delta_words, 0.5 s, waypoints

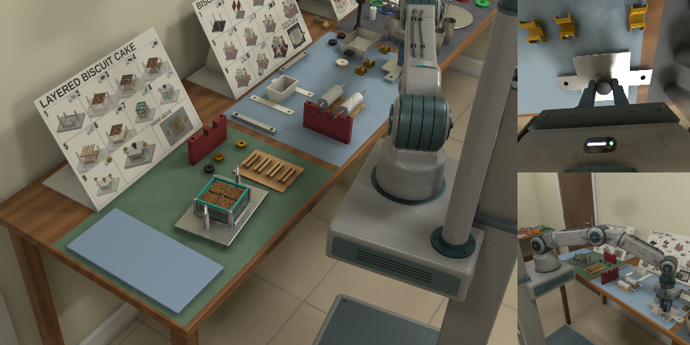R 459 1146 1915, 0 100 0, 59 0 81, 29. Base. Camera 1982, 1 64 77, 100 -1 0

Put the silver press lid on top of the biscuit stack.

R left 8 up 48 near 8 tipaway 0 close 29 B500500500
